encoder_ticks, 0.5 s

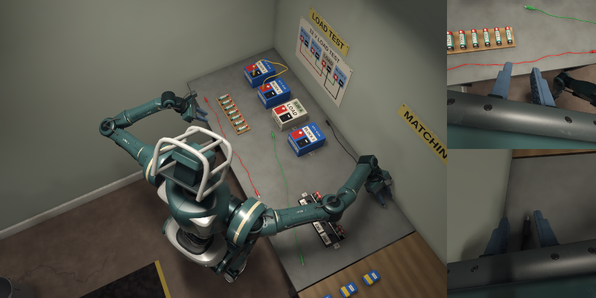R joints 85 46 -101 44 -125 86 108, 545 -611 62, -12 -68 -72, -97 23 -5, 39. L joints -38 87 57 132 -73 64 -8, 378 256 224, 43 -51 -74, -76 -65 0, 30. Torso joints 374. Base. Camera -229 -429 1471, 36 35 -87, 59 -81 -9
3013,2570,904,2549,622,3031,3282,39,1620,3042,2693,3553,1222,2773,1953,30,374,0,0,2048

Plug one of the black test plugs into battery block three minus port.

3011,2566,905,2543,620,3025,3288,39,1620,3042,2693,3552,1222,2773,1953,30,374,0,0,2048
